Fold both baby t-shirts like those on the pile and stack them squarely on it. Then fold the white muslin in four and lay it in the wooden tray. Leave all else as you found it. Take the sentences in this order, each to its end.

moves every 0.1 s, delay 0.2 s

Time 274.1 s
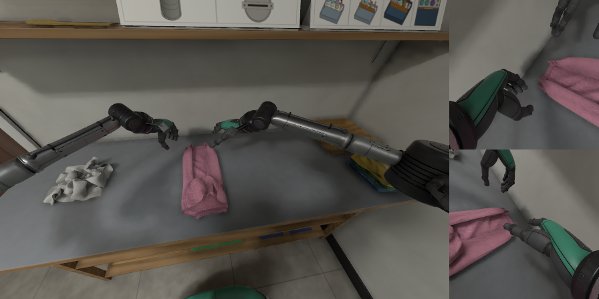C543 R508599361491599511435486575073t562530620i522614621m504622621r486624615l466616594e598554289 L452601364503599511469511405039t515480624i521426625m504426625r487426622l472423609e398558263 E491534

Rt479482497r501493502l503494504
Rt492498499i500501500m500496500r501495501 Lt500501500i500499500m500499500r500499500
R499500501t497507500i500496500m500493500r500491500l502494504 L501500501l500499500
R497501504499501500500t499512501i500490500m500488500r500488500l501491505 L503500502499500499500
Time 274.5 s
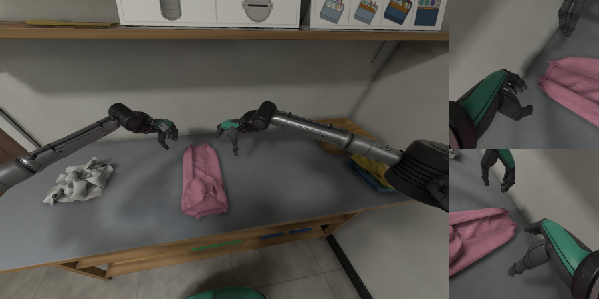C543 R508599361491599511435486575096t516489624i521602625m504607625r488607621l471605602e598554289 L452601364503599511469511405039t515480624i521426625m504426625r487426622l472423609e398558263 E491534

R494502507498502501500t500513500i500488500m500488500r500488500 L505501504499500498500
R493502509498502502500t500512500i500489500m500488500r500487500l501493503 L506501506499499497500
R491503511498503502500t499512500i500489500m500488500r500487500l501492503 L507503507499499497500
R490504514497504502500t499514500i500489500m500488500r500488500l501493503 L508504508499499497500
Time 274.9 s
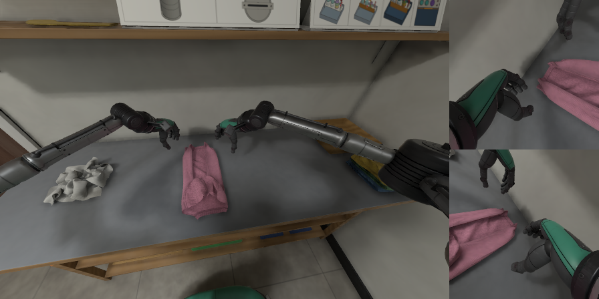C543 R506600364490599508437487577073t516504624i521590626m504594625r488593621l472596606e595554291 L453602365506599509470510405041t515481624i521425625m504425625r487425622l472422609e400558264 E491534

R488505515497504502500t500507500i500489500m500488500r500488500l500490502 L509505509498499496500
R488506514497503502500t500504500i500495500m500489500r500495500l500487501 L508505509498499496500
R489506513497503502500t500502500i500495500m500495500r500495500l500489500 L508505508499500497500
R490507512498503501500m500496500r500497500l500497500 L508505508499500497500
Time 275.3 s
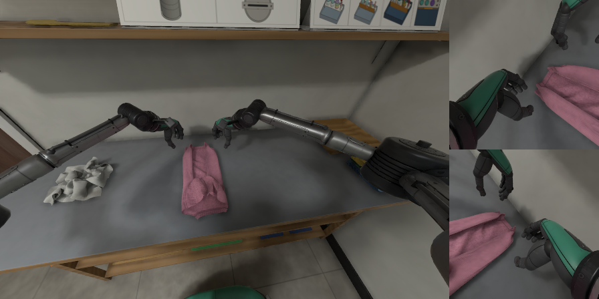C543 R501603370487599504441489580048t515515624i521578626m504579625r488579621l473583610e587556295 L457604369511599507472509404041t515481624i521425625m504425625r487425622l472422609e405559268 E491534

R490507511498503501500t500503500m500499500l500498500 L507506507499500497500
R491507510498502502500t501508499i500495499m500497499l500499500 L507506507499500497500
R492507509498502502500t500502500i500500499m500499500l500499500 L506507506499500497500
R492508507498502501500i500501500 L506507506499500498500
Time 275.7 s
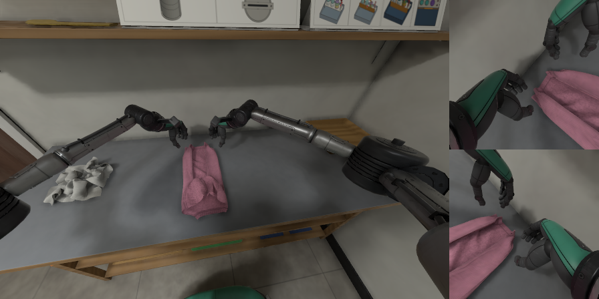C543 R497606375485599501445491583041t515519624i521574625m504575625r488576621l473578610e580557297 L461606372515599505472509404041t515481624i521425625m504425625r487425622l472422609e409561270 E491534

R492509507498502501500m500501501 L505508505499500498500
R493510507 L506508505499500498500
R493510506499501501500t500499500l500499500 L505510505499500498500
R493510506498501501500 L505510504499500498500
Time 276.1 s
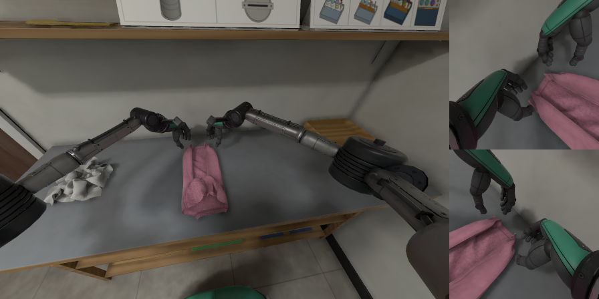C543 R493610378484599498447493585041t515519624i521575625m504575626r488576621l472578610e574559298 L463610375519598503472508404041t515481624i521425625m504425625r487425622l472422609e413562273 E491534

R494509505 L504510503499500498500
R496508503499501500500 L503508503
R497507502 L502507502500500499500
R498505502 L502505501
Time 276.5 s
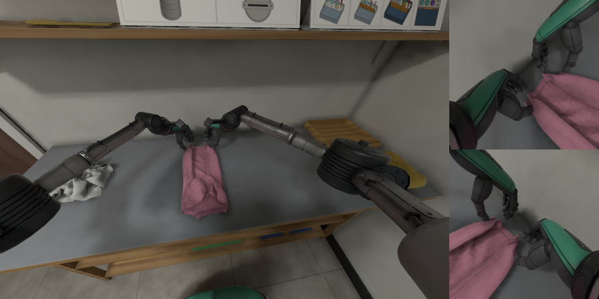C543 R491614380483598496448495585042t515519624i521575625m504575626r488576621l472578610e568560299 L465614376521598501472507404041t515481624i521425625m504425625r487425622l472422609e417564274 E491534

R498503501
L500500500500500500500
hold
hold
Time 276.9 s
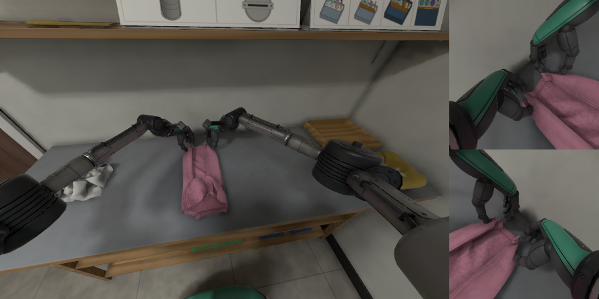C543 R490616380483598496448495585042t515519624i521575625m504575626r488576621l472577610e567561299 L465616377522598501472507404041t515481624i521425625m504425625r487425622l472422609e418564274 E491534

R499500499499500499500 L501500501499499501500
R498501499498501498500 L501502501498499503500
R497502500499501498500 L501502501497499503500
R497502500499501498500 L501502501497499503500
R497502499498501497500 L501502501498499503500
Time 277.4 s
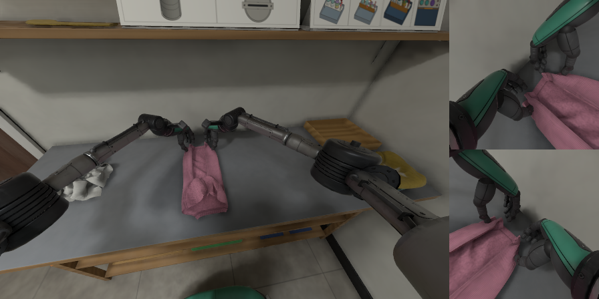C543 R489616380485599494449497586042t515519624i521575625m504575626r488576621l472577610e565561299 L466616377519598499473504404041t515481624i521425625m504425625r487425622l472422609e420563276 E491534

R497502499 L502502500498500503500
hold
R500500500500500499500 L500500500
hold
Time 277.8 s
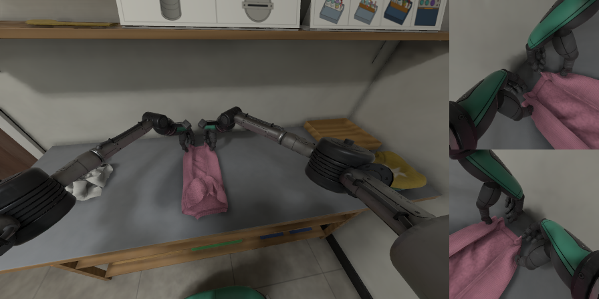C543 R488617380487599492450500586042t515519624i521575625m504575626r488576621l472577610e562560299 L466617377515599496474500403041t515481624i521425625m504425625r487425622l472422609e422562277 E491534

Lt500500501
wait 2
R500501500 L500501500
R500502500 L501502500t500501500
R500502499 L501503500
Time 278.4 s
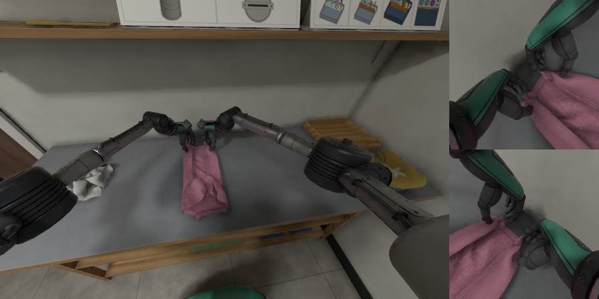C543 R488618380488599492450501586042t515519624i521575625m504575626r488576621l472577610e562560299 L466617377515599496474500403041t515481625i521425625m504425625r487425622l472422609e422562277 E491534

R500502499
R500503500 L500503499
R499503500
R499503500 Lt501500499
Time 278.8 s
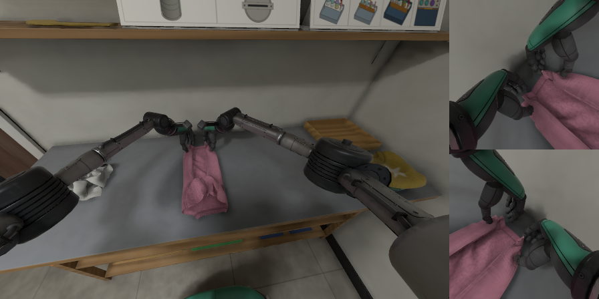C543 R488619380488599492450501586042t515519624i521575625m504575626r488576621l472577610e562561299 L466618378515599496474500403042t515482625i521425625m504425625r487425622l472422609e423563277 E491534

hold
R500503500
hold
L501502500500499500500
Lt501501501
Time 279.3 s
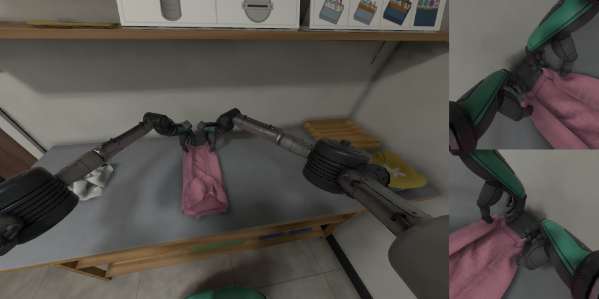C543 R488619380488599492450501586042t515518624i521575625m504575625r488576621l472577610e561561300 L466618377515599496474500403041t515481624i521425625m504425625r487425622l472422609e423563277 E491534

Rt501501500
Rt501503500i500497500m500497500r500497500l500499500 Lt501499501i500503500m500503500r500503500l500502500
R500503499t500505500i500495500m500495500r500495500l500497500 Lt501496500i500505500m500505500r500505500l500504500
Ri500495500l500496500 L500503499t501495500i500505500m500505500r500505500
R501503499t500505500i500495500m500495500r500495500 Li500505500m500505500r500505500l500504500
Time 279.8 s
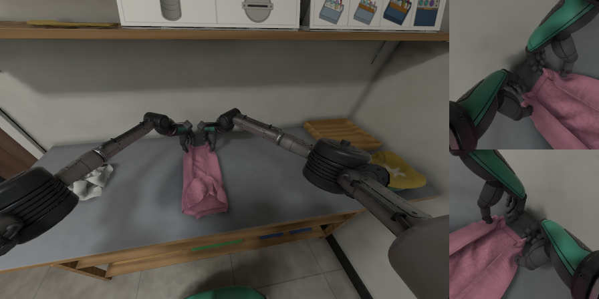C543 R488619380488599492450501586041t515518624i521574625m504574625r488575621l472577610e561561300 L466618377515599496475500403040t514481624i521427625m504426625r487426622l472423609e423563277 E491534

R501503499t501505500i500495500m500495500r500495500l500496500 L500503499t501496500i500505500m500505500r500505500l500504500
Rt501505500i500495500m500495500r500495500l500496500 L500503499t501495500i500505500m500505500r500505500l500505500
R500504499t501505500i500495500m500495500r500495500l500496500 Li500505500m500505500r500505500l500505500
Rt501506500i500495500m500495500r500495500l500495500 L500503499t501495500i500505500m500505500r500505500l500505500
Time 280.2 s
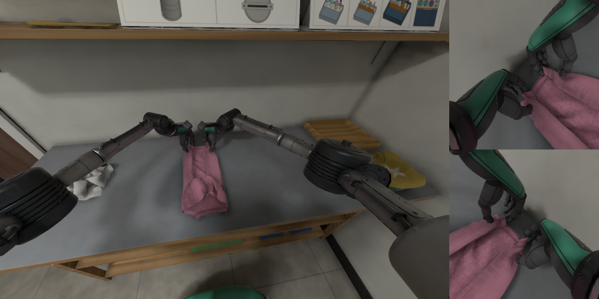C543 R488619379488599492450501586031t514521625i521568625m504568625r488568621l472572610e562561300 L466618377515599496475500403031t514478624i521433625m504433625r487433622l472429609e422563277 E491534

R501504499t501506500i500494500m500495500r500495500l500495500 L499503499t501494500i500505500m500505500r500505500l500506500
Rt501507500i500494500m500495500r500495500l500494500 Lt501494500i500505500m500505500r500505500l500506500
R501504499t501507500i500494500m500495500r500495500l500494500 L500503500t501494500i500505500m500505500r500505500l500506500
Rt500503500i500494500m500494500r500495500l500494500 L500503499t501493500i500506500m500505500r500505500l500506500
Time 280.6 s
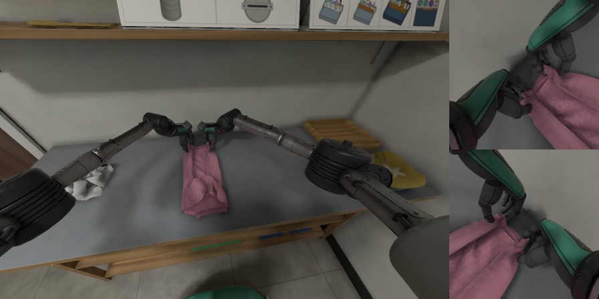C543 R489619379488599492450501586023t515524625i521561626m504562626r488562622l472566610e563561300 L466618376515599496474500403022t514475625i521439626m504439625r487439622l472435610e421563277 E491534

R500504500t500502499i500494500m500494500r500495500l501494500 Lt501492500i500506500m500505500r500506500l501506500
R500504499i500493500m500494500r500495500l501494500 L500504500t501492500i500506500m500505500r500506500l501506500
Ri500493499m500494499r500495500l500494500 L500504500t501496499i500506499m500506499r500506500l500506500
Ri500493499m500494500r500495500l500494500 Li500507499m500506500r500506500l500506500
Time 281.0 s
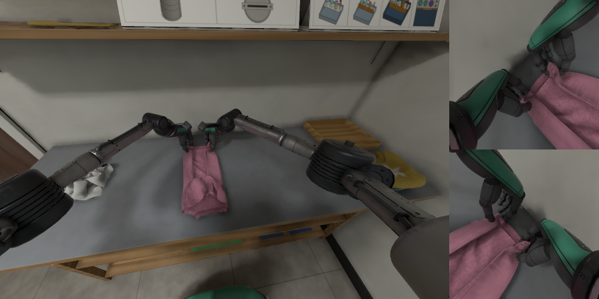C543 R489619379488599492450501586014t515526625i521555626m504555626r488556622l472559610e564561300 L466618376515599496475500403012t514472625i521445626m504445626r487445622l472443610e420563277 E491534

Ri500495498m500494500r500495500l500494500 Lm500505500r500505500l500506500
Rt501509498i500496498m500499499r500494500l500494499 Lt501494499i500502500m500501500
Rt503524494i499489496m500496497 Lt502480495i499506497m500502498
R500504500t504537486i498486493m501493495 Lt504467488i498513494m501506496
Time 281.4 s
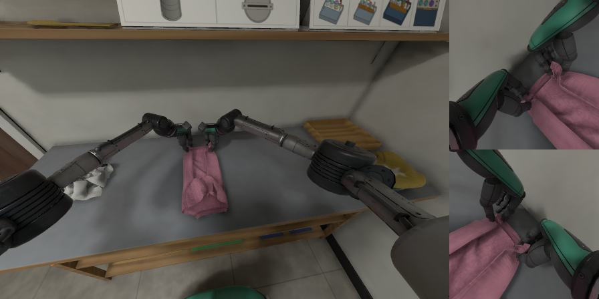C543 R489619378488599492450501586006t514526624i521546624m504548626r488550622l472552610e564561299 L466618376515599496475500403006t514472625i521451625m504451626r487452622l472450610e420563276 E491534

Rt505537484i498484491m501492495 Lt506460482i497518491m501509495
Rt505535484i496482490m501492496
Ri497481490m500491496 Li497519491
Lt505466483i496521490m500508496
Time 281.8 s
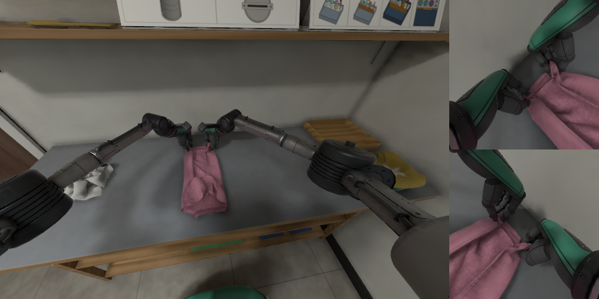C543 R489619378488599492450501586000t514534623i521547625m505547624r488547622l472549609e564561299 L466618376515599496475500403000t514463624i522450625m505453624r487453622l472451610e420563276 E491534

hold
Rt505534484m498490495 Lt505465482i496522489m501509495
Lt505464482m502508496
hold
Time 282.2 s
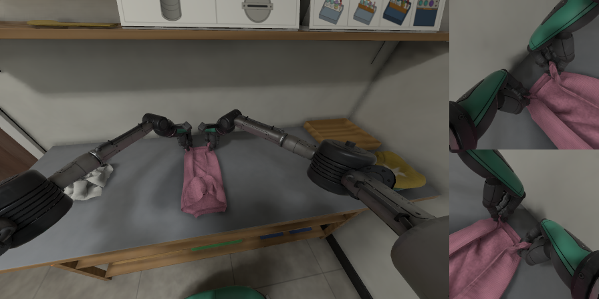C543 R489619378488599492450501586000t515534624i521548625m507547625r488547622l472549609e564561299 L466618376515599496475500403000t514462624i522451625m503454624r487453622l472451610e420563276 E491534

Rt505535483 Lm501509496
Lt505465482m498510495
hold
L499502500
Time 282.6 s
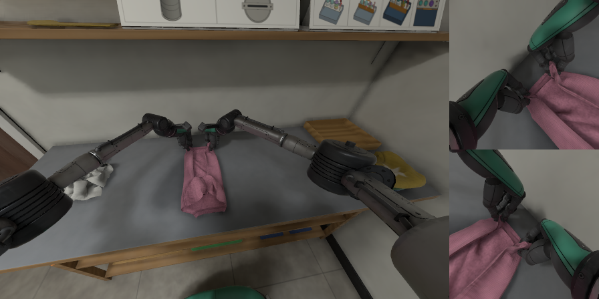C543 R489619378488599492450501586000t515535624i521548625m503545624r488546622l472549609e564561299 L466618376515599496475500403000t514462624i522450625m504454625r487453622l472451610e420563276 E491534

R501501501 L499500500
R501498500500500501500 L499498500
R501495499501500501500 L498495500501500500500
R502490498502500502500 L498491498502500499500
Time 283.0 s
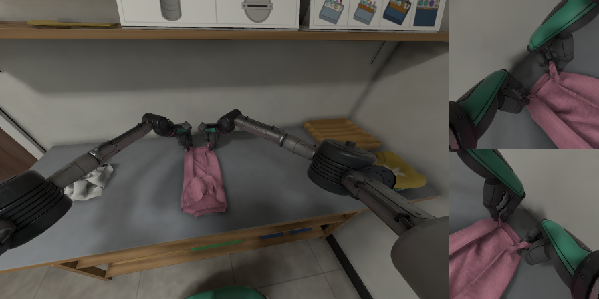C543 R489619378488599492450501586000t515535624i521548625m503545624r488546622l472549609e565561299 L466618375515599496475500403000t514461624i522450625m504454625r487453622l472451610e420563276 E491534

R502486496502500502500 L499487496503500499500
R502484494502500502500 L500484494503501499500
R502483493502500502500 L499484493503501499500
R503483492503500502500 L500484491503500498500
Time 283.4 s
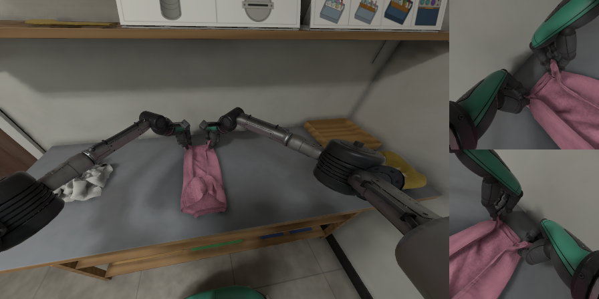C543 R490614377486599495450497586000t515536623i521549625m503545624r488547622l472549609e570560298 L465613374516599499474503403000t514461624i522450625m504454625r487453622l472451610e415563274 E491534

R504482489503500503500 L501482488503500498500
R505480484503500503500 L501481484503500498500
R505478478503500503500 L502480478504500498500
R505479473503500504500e528495491 L504480473504500498500
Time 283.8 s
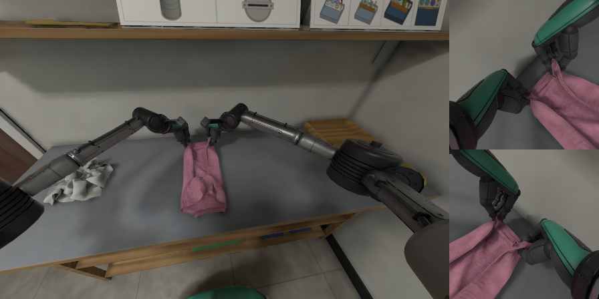C543 R491607373482598499450491586000t515536623i521549625m503545624r488547622l472549609e578559297 L466606370519598504474509404000t514461624i522450625m504454625r487453622l472451610e408562269 E491534

R506483472503500503500 L504483471504500498500
R506487473503500502500 L504487472504501498500
R505491474502500502500 L504491474503501498500
R505492476502499502500 L504492476502500498500e485497485
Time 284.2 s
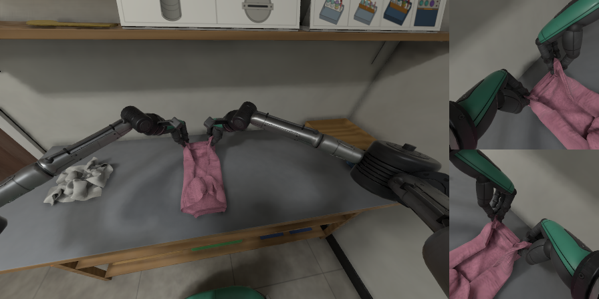C543 R493599362477597505451484586000t515536623i521549625m503545624r488547622l472549609e589558293 L467599359522597510475516405000t514461624i522450625m504454625r487453622l472451610e399563261 E491534

R505493476502499502500 L504493476502500498500
R504494477502500501500 L504494477502501499500
R503496480502500501500 L503497479502501499500
R503498484 L502498484
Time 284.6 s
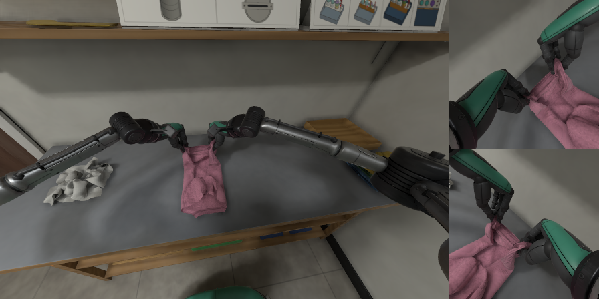C543 R495595352474596509451479585000t515536623i521549625m503545624r488546622l472549609e596559289 L469595348524596514475520405000t514461624i522450625m504454625r487453622l472451610e393562254 E491534

R502499489 L502499489
R501500493500500500500 L502500492500500500500
hold
hold
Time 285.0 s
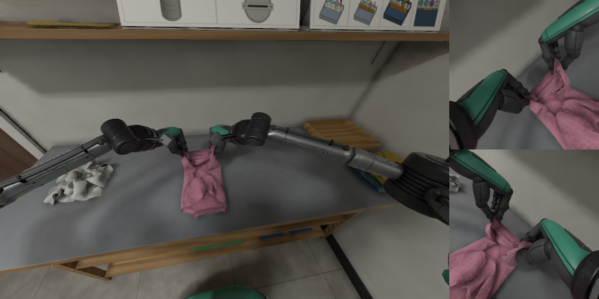C543 R496594346474596510451478584000t515536623i521549625m503545624r488547622l472549609e599559287 L470594342525596516474522406000t514461624i522450625m504454625r487453622l472451610e391562251 E491534

hold
hold
R501500494 L501500495
R503500488501500501500 L502500488501500499500
R504501482502500501500 L503501482502500499500
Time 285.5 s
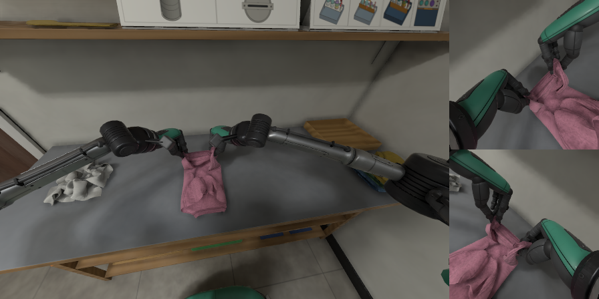C543 R496594345474596510451478584000t515536623i521549625m503545624r488547622l472549609e600559286 L470594341525596516474522406000t514461624i522450625m504454625r487453622l472451610e390562250 E491534

R504501477503500501500e512499491 L504502478503500499500
R505504473503500501500 L505504473503500499500
R506506471503500502500 L505506471503500499500
R506508472503500502500 L506509471503500499500
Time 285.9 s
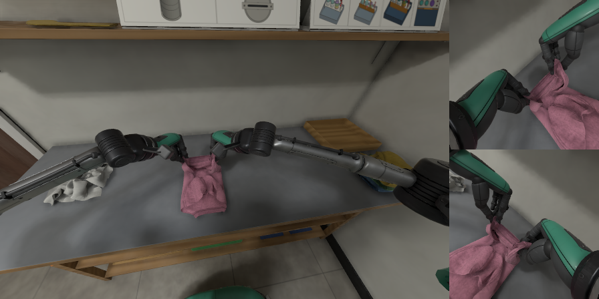C543 R497595337472595514452474584000t515536623i521549625m503545624r488547622l472549609e605560282 L471595333527594519475526407000t514461624i522450625m504454625r487453622l472451610e387563244 E491534

R505510474503500502500 L506511472503500499500t506465482
R505513476 L505513475503500499500
R505515477502499501500 L504515477503500499500
R504515481502499502500 L504516480503500500500e497502487
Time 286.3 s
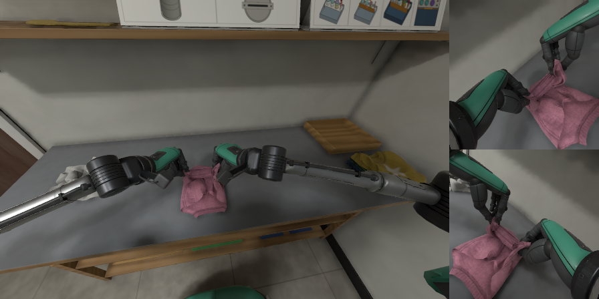C543 R500599325470594518453469582000t515536623i521549625m503545624r488547622l472549609e610562275 L474599321528593524476531408000t514461624i522450625m504454625r487453622l472451610e384565236 E491534

R504514485502500502500 L504515483502500500500e498502490
R503513487502500501500 L503513487502500499500
R502512490502500501500 L502512489
R501509493 L501510492501500500500
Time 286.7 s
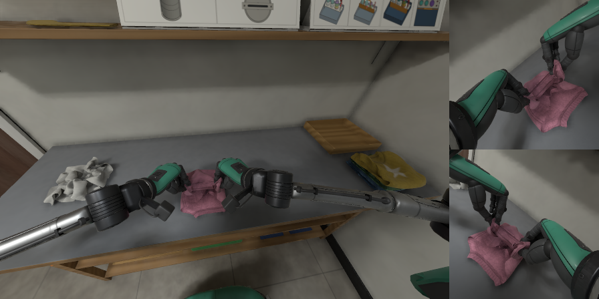C543 R501605318467592521453465581000t515536623i521549625m503545624r488547622l472549609e613565270 L476605313529592528476535409000t514461624i522450626m504454625r487453622l472451610e383567230 E491534

R501507495 L501508494501500500500
R501505497501500500500 L501505497
R501504498 L501504498
L500502499501500500500
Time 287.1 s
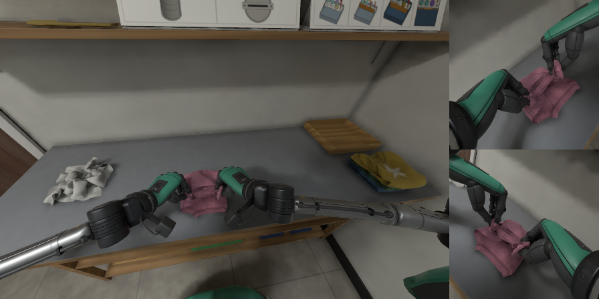C543 R502609315467592522453463580000t515536623i521549625m503545624r488547622l472549609e613567268 L476609310530591529477537410000t514461624i522450626m504454625r487453622l472451610e384568228 E491534

hold
hold
hold
hold
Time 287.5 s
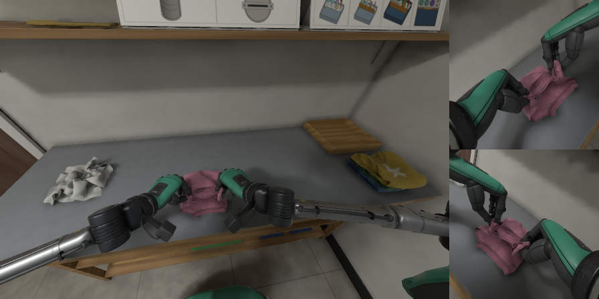C543 R502610314467591523453463580000t514536623i521549625m503545624r488547622l472549609e614567268 L476610310530591530477537410000t514461624i522450626m504454625r487453622l472451610e384568228 E491534

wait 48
R500501501 L500501501499500500500
R499503502499501500500 L500503502498501501500
R499504502498501499500 L500504502498501501500
R500504502498500499500 L500504501498500501500
R500503501
hold
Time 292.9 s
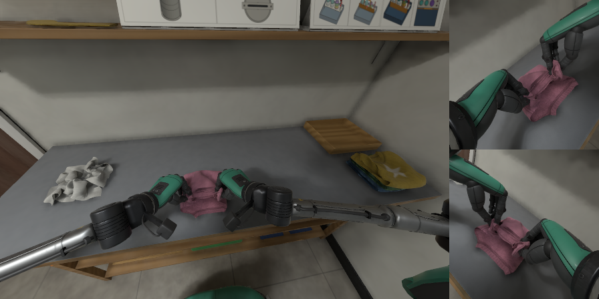C543 R502612315468592521453465581000t514536623i521549625m503545624r488547622l472549609e613567268 L476612310529592527476534409000t514461624i522450626m504454625r487453622l472451610e384569229 E491534

hold
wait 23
Rt505533484r500501500l500501500 Lt506466483l500499500
R500499500499500499500t503522490i499490495m501500498r499508501l499506501 Lt504478490i498511494m500500497r500494500l499495500
Rt501503498i500509501m500513501r498516501l499516501 L500500500499500500500t502499498i499494499m500485501r499482502l498483501
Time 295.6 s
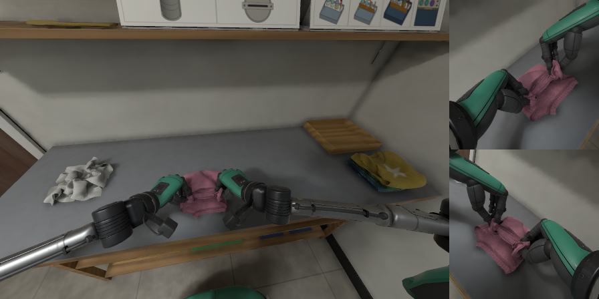C543 R502612315468592521453465581000t514536623i521549625m503545624r488547622l472549609e613568268 L476612310528592527476534409000t514461624i522450626m504454625r487453622l472451610e384569229 E491534

R500500500t500489501i500518500m501522501r499518501l500518501 Lt501514501i499484501m500481502r500482500l499477501
R501500500499500499500t501485502i499518501m501517501r501516499 L500500500499500501500t501518501i499482499m500485500l501483500
R501500500499501498500i499516499m501514500r501508499l501507499 L501500500498500501500t501517502i500484500m500488500r501493498l502493499
R500500499498501498500t500494501i499506500m501506500r501505499l501505499 L501500500498500501500t500507500i500494499m500494499r500495499l501498499
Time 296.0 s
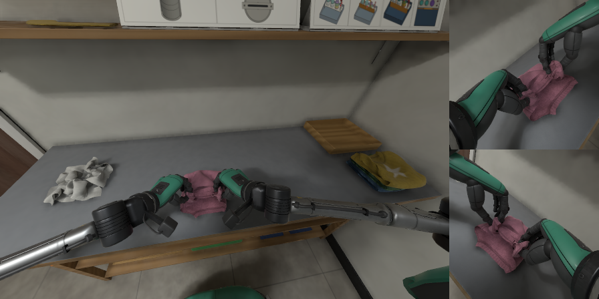C543 R502612315469593520453467582018t515530624i522563626m503563625r487565622l471566610e612567269 L476612310528592526475533409018t515469624i521437626m504437626r487436622l471430611e384569230 E491534

R499500499498500498500t500499500m500503500 L500500500498500501500t500501500
R500500500498500498500i500499500 L500500500498499501500
R500500499498500498500 L500500499498499501500
R500499498498500498500 L501500498498500501500
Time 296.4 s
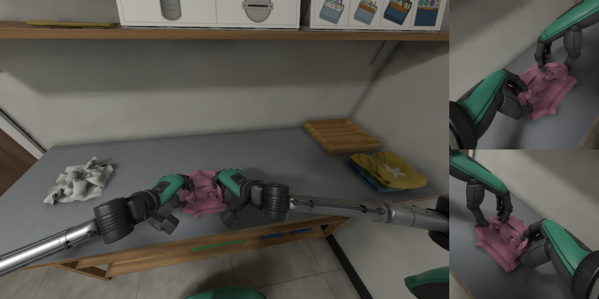C543 R502612315472594517452471583030t515525624i521569626m504569625r488569621l472571609e611567270 L476612310526594523475530408030t515476624i521430625m504431625r487431621l472429610e385569231 E491534

R500499496498500498500e499496504 L501500497497500501500
R501500493497500498500 L502500493497500501500
R501500490497500498500 L502500489497500501500
R502501486497500498500 L503500486496500502500
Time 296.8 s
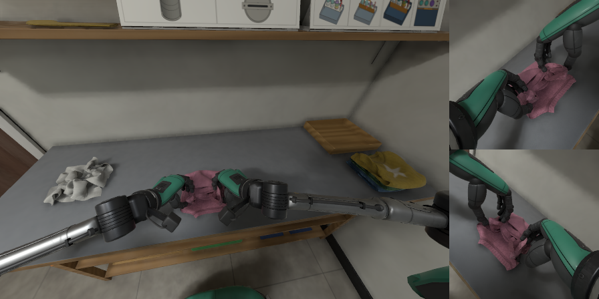C543 R502612313475596514452475584029t515525624i521569625m504569625r488570621l472571609e611566272 L477612309525595520475526407030t515476624i521431625m504431625r487431621l472428610e385569232 E491534

R502500483497500497500 L504500485496500502500
R502500484497500497500 L504500485496500502500
R501500486496500497500 L502500486496500502500
R501500490496500497500 L502500489495500502500t500496500r500504500l500505500
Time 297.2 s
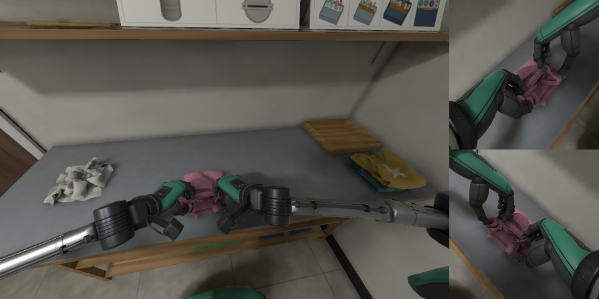C543 R503613307478597510451480585029t515525624i521569625m504569625r488570621l472571609e611567271 L478613302522596514475520405030t515476624i521431625m504431625r487431621l472428610e385569232 E491534

R501499494496500497500 L501499494495500502500t501491499i500503500m500502500
R502495499494500497500 L499494498494500502500t500499500i500499500m500500501r500502500l500502499
R503490501493500496500 L497490500493500502500t500503500i500500501r500497500l501497499
R505486502493500496500 L495485501492500503500m500499500
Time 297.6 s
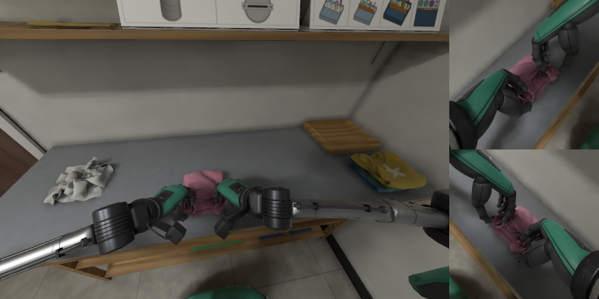C543 R504612303482598503451489586029t515525624i521569625m504569625r488570621l472571609e610566273 L478612299519598507474512404023t516470624i521432625m504432625r487434621l472433610e385568233 E491534

R507483502493500496500 L493483500492500503500l500497500
R508483502495500497500 L493483500495500502500
R507485503 L493485500497500501500
R507488505 L492487502499500501500
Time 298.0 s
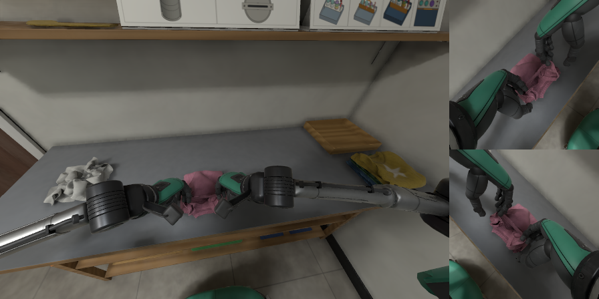C543 R507605304488599494450500587029t515525624i521569625m504569625r488570621l472571609e610562275 L475606299516599497474501403029t515475624i521431626m504431625r487430621l472429609e385565237 E491534

R507490508 L492489505
R506490511 L491490510
R505490515 L490491513500500501500
R504491518e501491503 L489491516e498492504
